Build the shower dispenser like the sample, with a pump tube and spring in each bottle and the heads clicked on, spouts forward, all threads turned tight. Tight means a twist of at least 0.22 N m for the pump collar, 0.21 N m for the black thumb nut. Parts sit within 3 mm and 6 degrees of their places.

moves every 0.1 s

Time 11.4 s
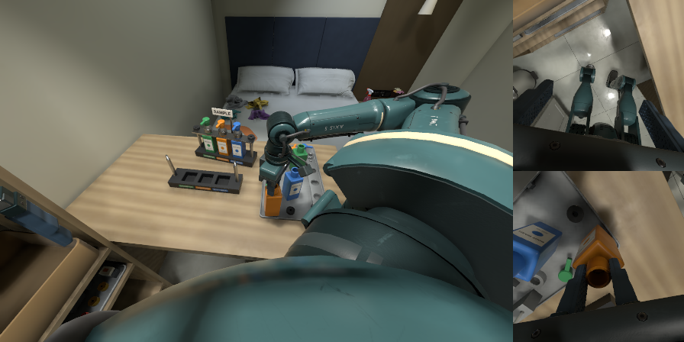C546 R515607334500600499449499414027e588540332 L426558264500600500571500570110e410476194 E455545

R500499500
R500495500
R500488500500500500497
R500473500500503500500
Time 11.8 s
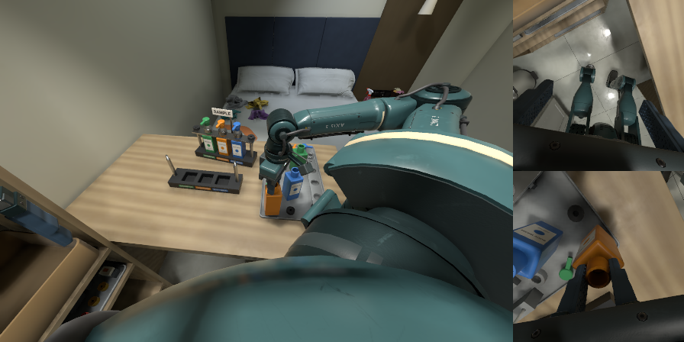C546 R515606334500600499449500414027e588540331 L426558264500600500571500570110e410476194 E455545

R499459500500508500500
R494453503500513500500
R486453507500518500500
R475458513500522500500e472487520
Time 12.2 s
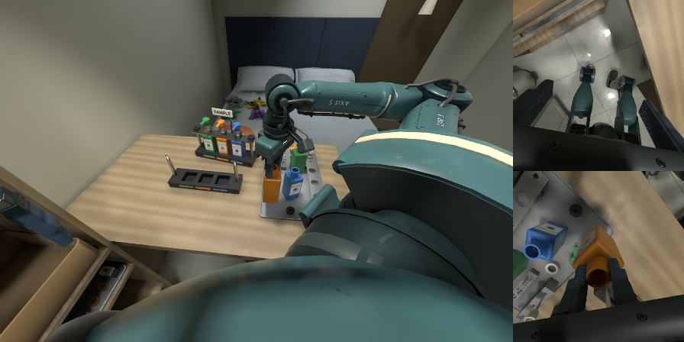C546 R512586336500600500434500425027e586538333 L426558264500600500571500570110e410476195 E455545

R466465517500525500500e463481524
R460473520500528500500
R457479522499529500500
R455484523499530500500
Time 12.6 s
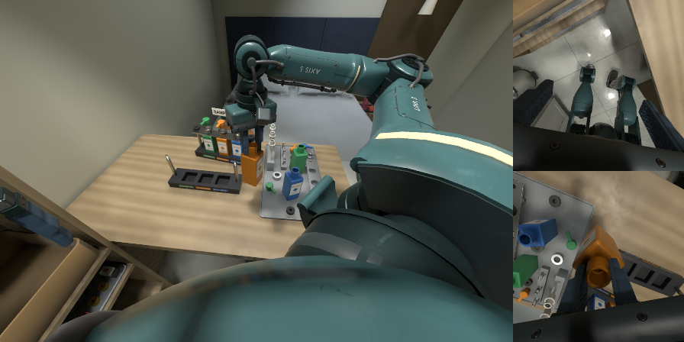C546 R496574344500600500410500456027e569530343 L426558264500600500571500570110e410476195 E455545

R453487524500531500500
R453492524500531500500
R453496524500531500500
R453500524500531501500
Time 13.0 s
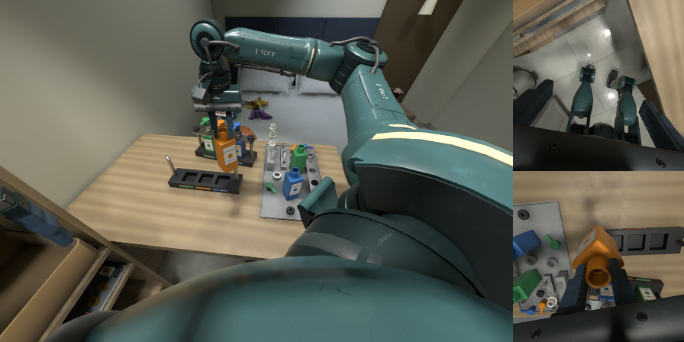C546 R476570355501600499400501501027e549526349 L426558264500600500571500570110e410476195 E455545

R454504525501530501500e456492502
R454511525501529500500
R456517523501528500500
R465531519500525500500
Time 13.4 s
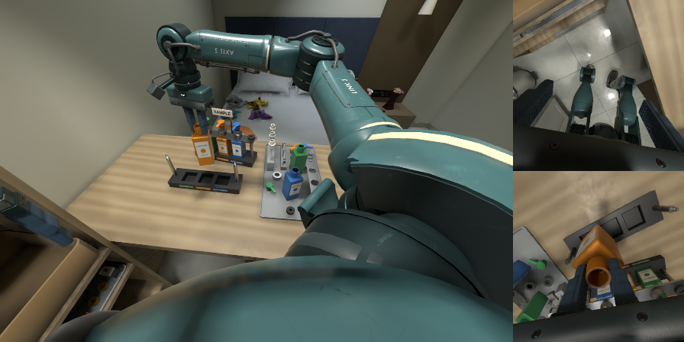C546 R457573365501600500410501543027e529524349 L426558264500600500571500570110e410476195 E455545

R476541514500521501500
R489544508501517501500
R497541503501513501500
R500530501500507500500
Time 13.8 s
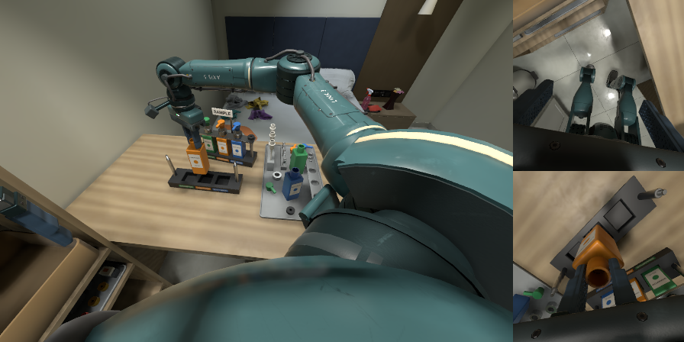C546 R450590369500600500424500565027e522531349 L426558264500600500571500570110e410476194 E455545

R501519500
R500509500
hold
hold
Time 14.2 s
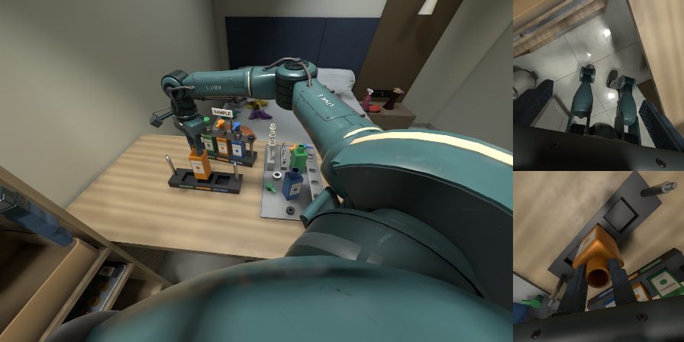C546 R450595369500600500425500566027e521534349 L426558264500600500571500570110e410476194 E455545

hold
R501507501501499500500
R502515501502499500500
R502520501
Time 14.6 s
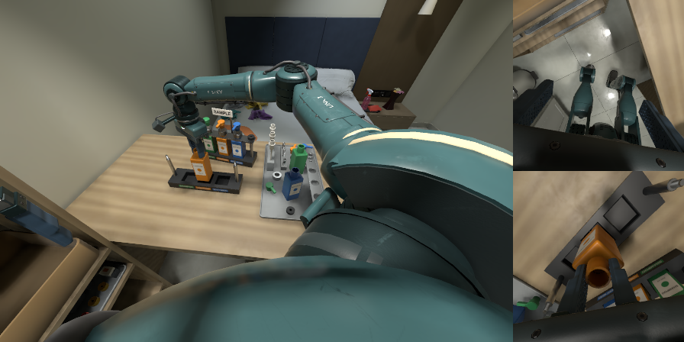C546 R451599369500600502424499565027e522535349 L426558264500600500571500570110e410476194 E455545

R501520500
R500517500
R500512500
R500506500
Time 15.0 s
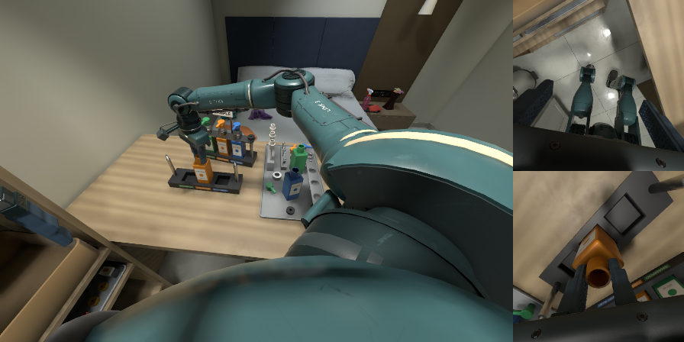C546 R451606369500600502424499565027e522538349 L426558264500600500571500570110e410476194 E455545

hold
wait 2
R500500500500500500517
hold
hold
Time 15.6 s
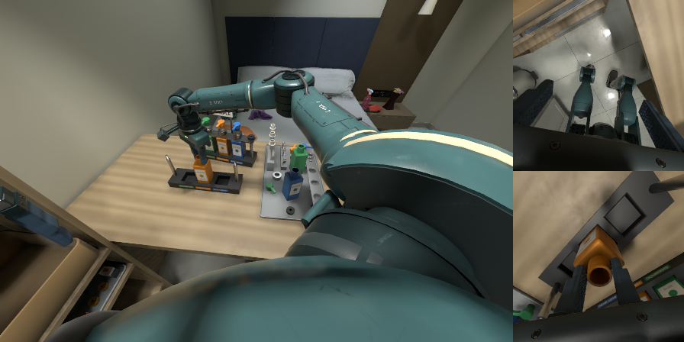C546 R451606369500600502424499565036e522538349 L426558264500600500571500570110e410476194 E455545

hold
hold
hold
R500497500
R500492500
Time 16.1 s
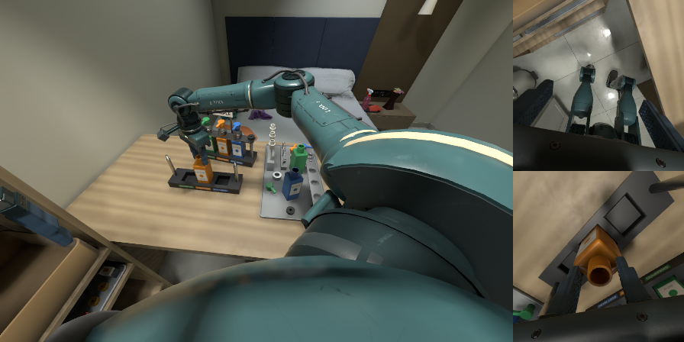C546 R451606369500600502424499565044e522538349 L426558264500600500571500570110e410476194 E455545

R504483499
R512471497
R525468495500502500500
R540474493500504500500e542485503
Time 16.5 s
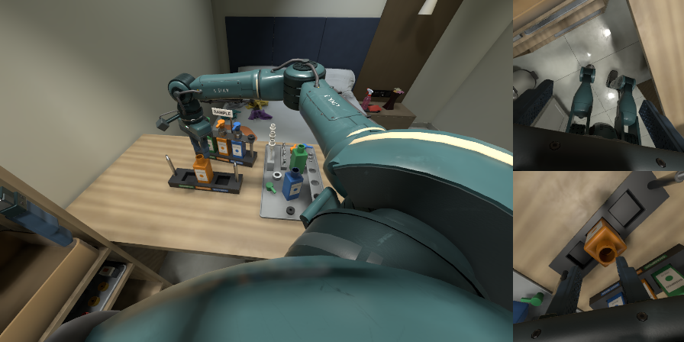C546 R456595368500600502425499566044e528534350 L426558264500600500571500570110e410476195 E455545

R550484491500505500500
R554490490499505500500
R554494490499505499500
R555496490499506499500
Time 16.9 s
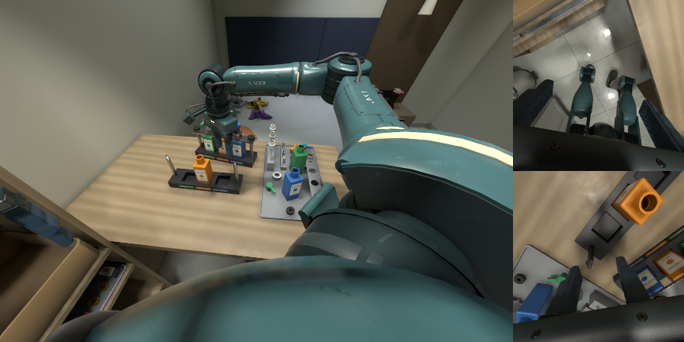C546 R478590363500600501430499571044e551532349 L426558264500600500571500570110e410476195 E455545

R555498490500506500500
R556499490500506500500
R555500490499506499500
R555501490499506499500
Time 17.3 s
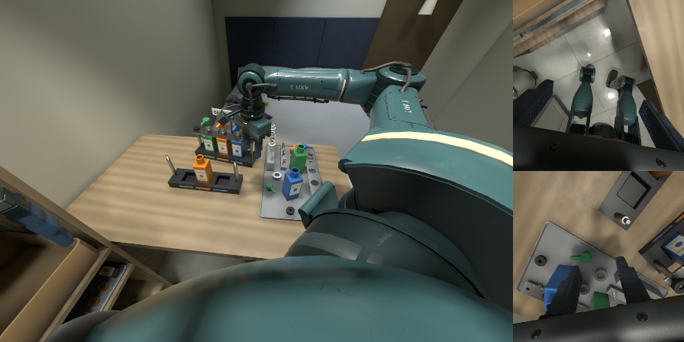C546 R498589359499600502436499577044e574535342 L426558264500600500571500570110e410476195 E455545

R555503490499506500500
R555504490500505500500
R552506490500504499500
R545507491500503499500e533513464
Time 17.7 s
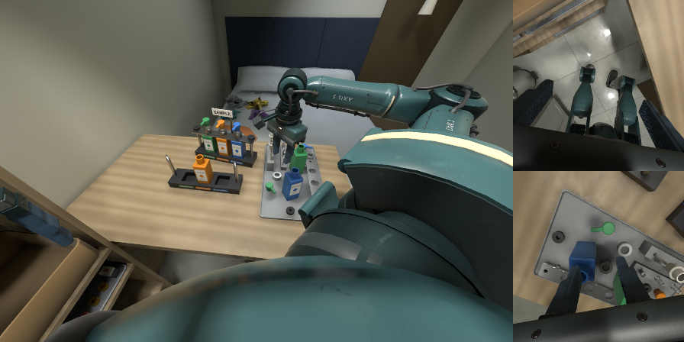C546 R521591354499600501442499582044e593540326 L426558264500600500571500570110e410476195 E455545

R534508494499502500500e522513472
R519509496499501500500 L500500500
R508508499
R502504500
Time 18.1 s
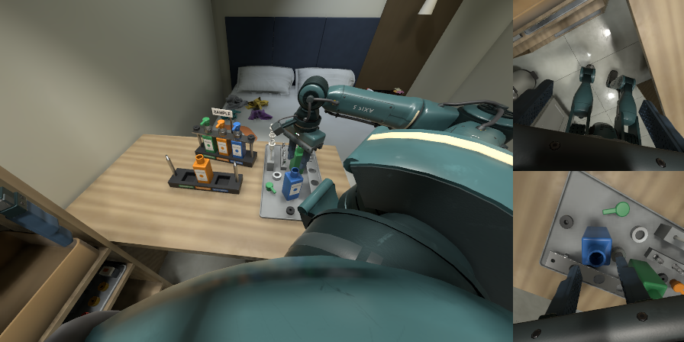C546 R533594352499600500444499583044e600544318 L426558263500600500571500570110e410476194 E455545

hold
hold
R501509499
R502519499500500499500
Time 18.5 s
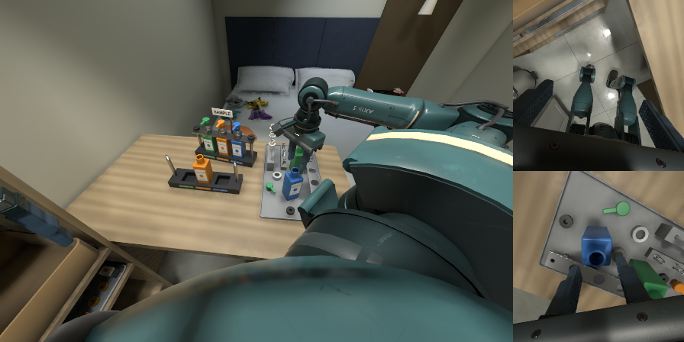C546 R534596352500600500444500583044e600544318 L426558263500600500571500570110e410476194 E455545

R502525499
R500524500
R500519500
R500513500
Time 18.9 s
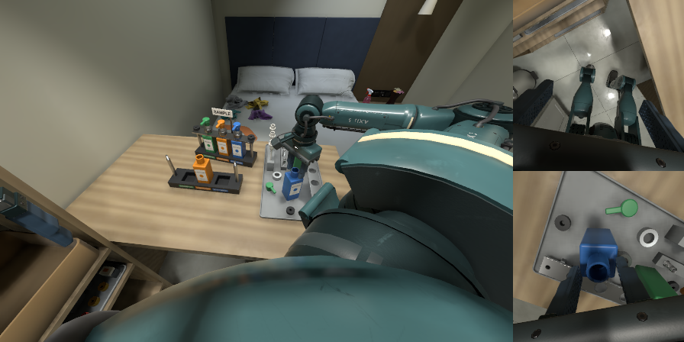C546 R534606351501600500444500583044e600543318 L426558263500600500571500570110e410476194 E455545

R500506500
hold
hold
hold
R500500500500500500480
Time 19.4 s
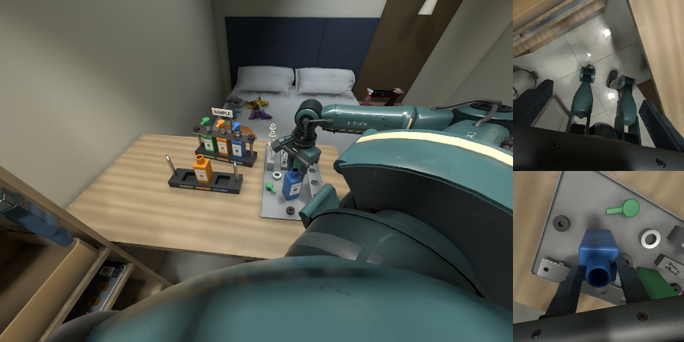C546 R534607351500600500444500583044e600543318 L426558263500600500571500570110e410476194 E455545

hold
hold
hold
hold
hold
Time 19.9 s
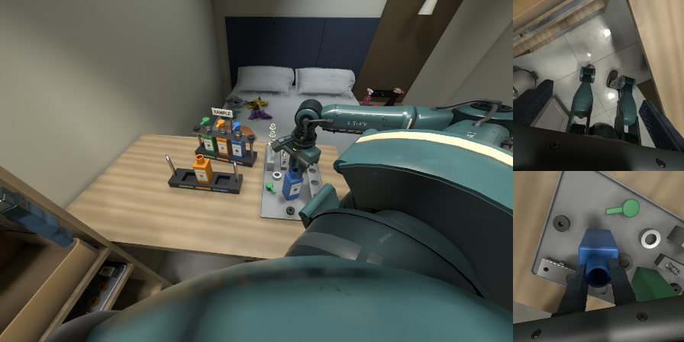C546 R534607351501600500444500583027e600543318 L426558263500600500571500570110e410476194 E455545

R500497500
R500492500
R496480501500501500500
R489465502500503500500
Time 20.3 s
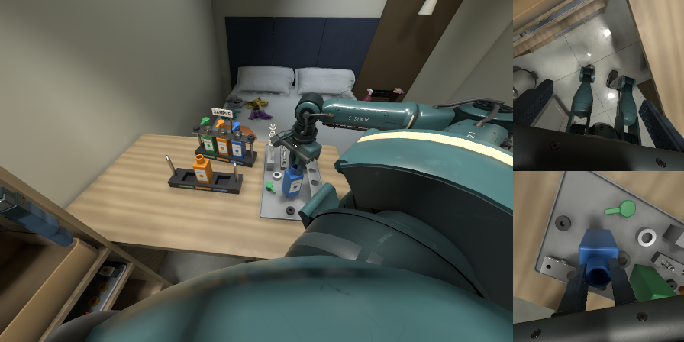C546 R534603351500600500445500583027e600543318 L426558263500600500571500570110e410476194 E455545

R479456504500505500500
R470455506500506500500
R462459508500506500500
R458464510499507500500
